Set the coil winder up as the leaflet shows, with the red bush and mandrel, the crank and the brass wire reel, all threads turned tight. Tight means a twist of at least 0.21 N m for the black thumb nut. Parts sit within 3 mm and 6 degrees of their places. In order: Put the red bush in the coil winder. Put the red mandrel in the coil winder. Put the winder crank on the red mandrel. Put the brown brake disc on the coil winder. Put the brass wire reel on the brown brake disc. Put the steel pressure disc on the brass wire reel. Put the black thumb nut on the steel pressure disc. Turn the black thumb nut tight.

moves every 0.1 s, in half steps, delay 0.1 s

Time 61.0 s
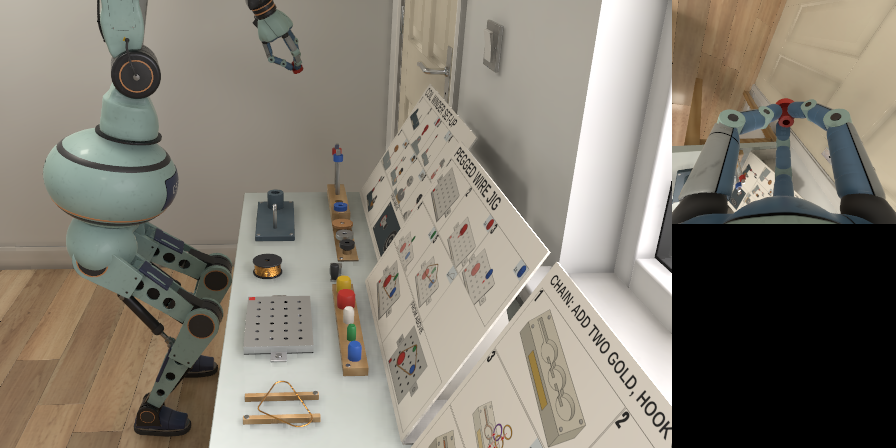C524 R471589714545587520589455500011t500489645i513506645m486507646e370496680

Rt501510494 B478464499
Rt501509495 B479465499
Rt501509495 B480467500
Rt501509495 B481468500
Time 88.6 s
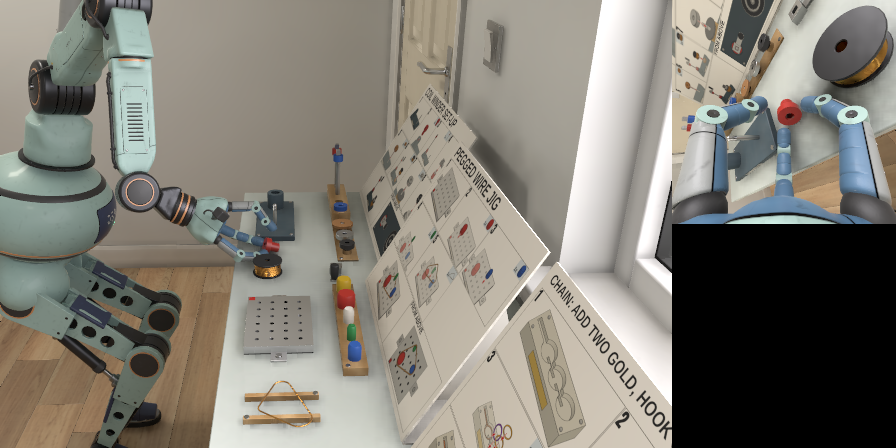C524 R466644553587545520456589490043t500470646i526515646m474515646e400537578

R506502502
hold
hold
Rt500505500i495497500m505497500
Rt500511500i490494500m510494500
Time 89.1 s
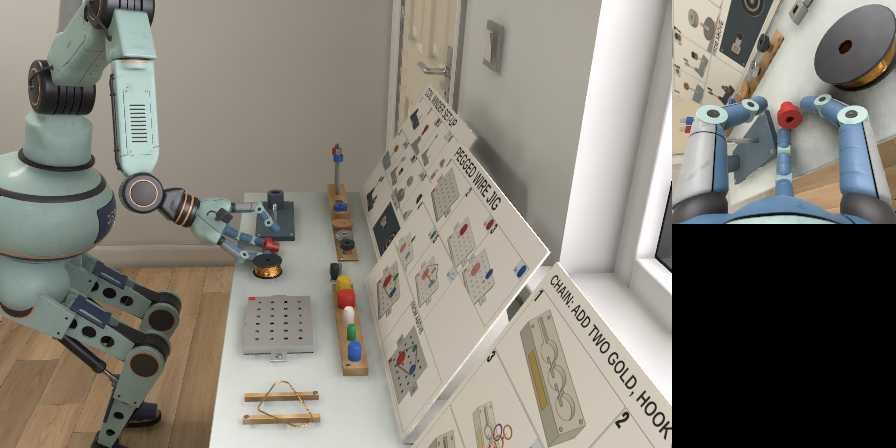C524 R467644553587545519456589490043t500470646i526515646m474515646e401538578

Rt500511500i490494500m510494500
Rt500511500i490494500m510494500
Rt500500499i496499498m504499498
Rt500501497i491497494m509496494
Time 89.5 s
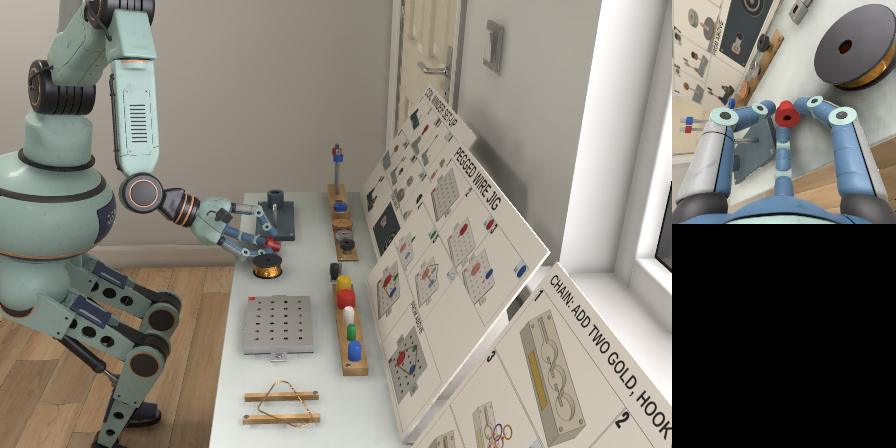C524 R467644553587545519456589490026t500482646i520510648m480510648e401538578

Rt500506495i485494491m515493490
Ri484493492m516493491
hold
Rm515495493
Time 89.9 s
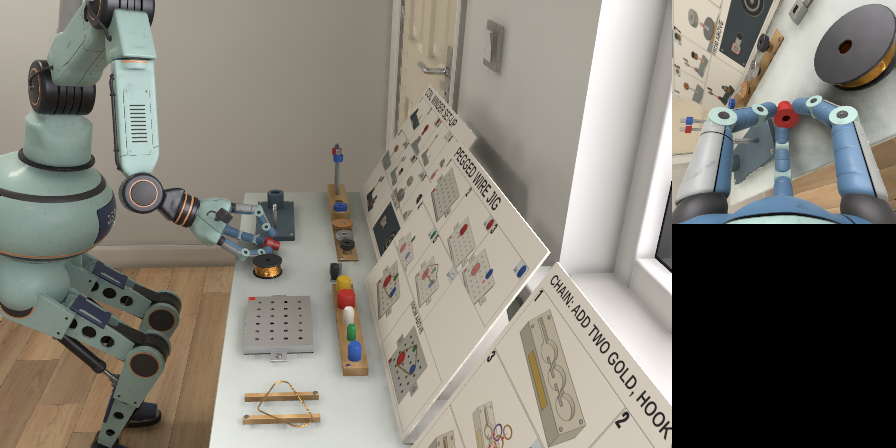C524 R467644553587545519456589490023t500482644i520508646m481508645e401538578

Ri484495493
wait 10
Ri484496492
hold
hold
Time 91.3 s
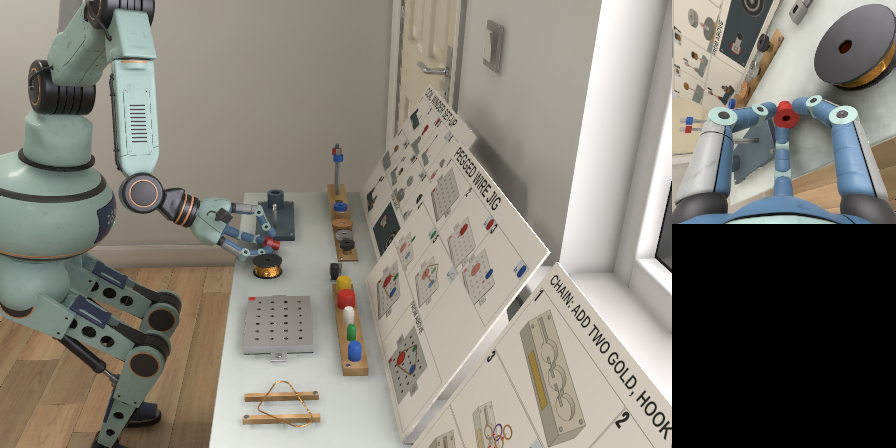C524 R467644553587545519456589490023t500482644i520508645m481508645e401538578

R500492500i484496493
R500482500
R502474501
R503472499500498500500
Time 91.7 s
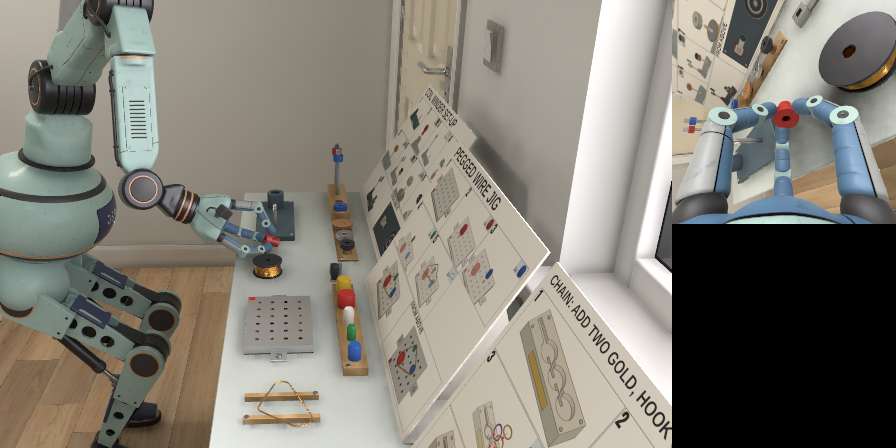C524 R467642553587545519456589490023t500483644i520508645m481508645e401536579

R507466500493490500500m515496493
R513456499483480501500
R516444501472466506500
R519434503462454511500
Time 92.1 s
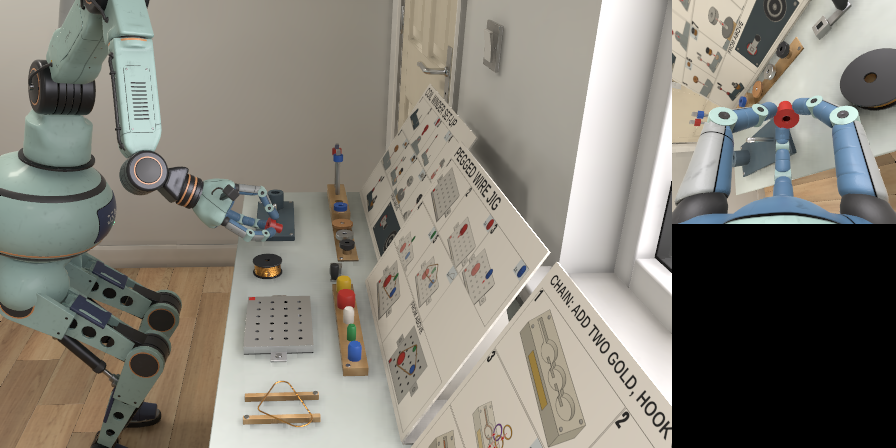C524 R469633553584548525457587478023t500483644i520508645m481509645e399532582

R521430516455448514500
R518434531451446516500
R512448551451444521500
R505468565453444524500
